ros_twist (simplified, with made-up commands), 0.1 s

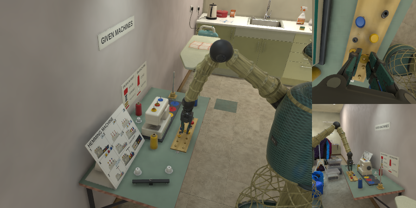R 589 -415 823, 1 0 -100, -93 36 -1, 23. Base. Camera 921 979 1933, -7 -84 -54, -100 7 2

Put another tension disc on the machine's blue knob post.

twist: {linear: {x: 0.082, y: -0.125, z: 0.184}, angular: {x: 0.00, y: 0.00, z: 0.00}}
gripper: {position: 0.000}
cmd_vel: {linear: {x: 0.000, y: 0.000}, angular: {z: 0.00}}
